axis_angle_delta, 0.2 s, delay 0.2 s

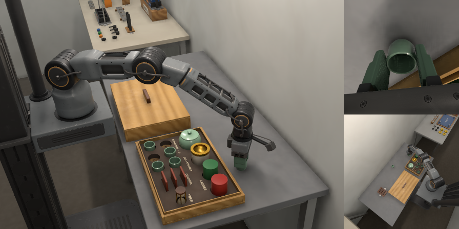R 565 -345 836, 0 0 -100, -62 -78 0, 41. Base. Camera 63 -1280 1725, 23 81 -55, 95 -32 -7

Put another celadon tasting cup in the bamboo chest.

position: -0.2 0.1 1.8; rotation: 0.00 0.00 1.00 0.3; gripper: 3.8
base: 0.0 0.0 0.0
